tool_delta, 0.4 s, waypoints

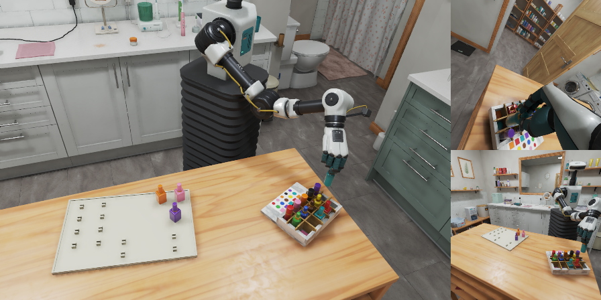R 399 735 801, 0 100 -4, -2 -4 -100, 6, tips 14 36 124, 21 57 125, 4 58 125, -10 40 66, -22 39 59. Base. Camera 923, 4 64 76, 100 -6 0

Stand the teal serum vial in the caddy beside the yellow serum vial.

R496504501501501500494t502507498i499494498m500500500r500500499l500500500 B500500500
